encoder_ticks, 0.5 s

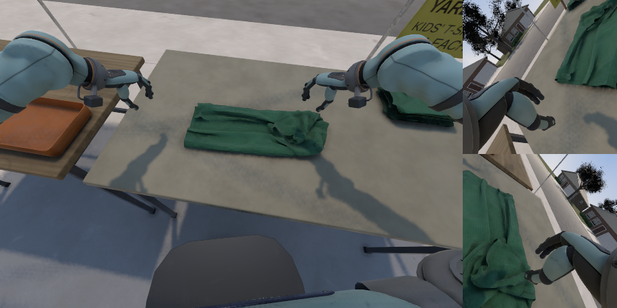R joints 47 84 -30 116 96 -64 33, 522 -285 129, 6 2 -100, 87 49 6, 37, tips 13 15 105, 18 64 105, 3 64 105. L joints 63 69 -41 106 96 -68 26, 567 202 128, 7 -5 -100, -75 65 -9, 37, tips 13 -14 105, 17 -64 105, 3 -64 105. Torso joints 180. Base. Head -6 49. Camera 175 -8 479, 49 -6 -87, -10 -100 2
2586,3006,1709,3368,3139,1318,2426,37,13,15,105,18,64,105,3,64,105,2760,2834,1586,3259,3146,1278,2345,37,13,-14,105,17,-64,105,3,-64,105,180,0,0,2048,1984,2601

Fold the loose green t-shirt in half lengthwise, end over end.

2755,2789,1592,3288,3105,1196,2436,37,13,15,105,18,64,106,3,64,105,2755,2788,1586,3237,3248,1263,2155,37,13,-14,105,18,-64,106,3,-64,105,180,0,0,2048,1983,2601
